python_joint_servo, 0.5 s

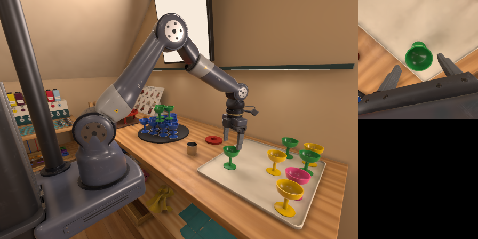R joints 22 47 73 0 60 3, 542 -200 128, -1 0 -100, -42 -91 0, 87. Torso joints 581. Base. Camera -67 -523 445, 64 70 -30, 73 -68 -2
arm.servo_j([0.392, 0.822, 1.275, -0.004, 1.049, 0.049])
arm.gripper.move(0.087)
torso.move(0.581)
base.move(0.000, 0.000, 0.000)

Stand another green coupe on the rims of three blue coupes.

arm.servo_j([0.393, 0.855, 1.299, -0.008, 0.982, 0.059])
base.move(0.000, 0.000, -0.001)
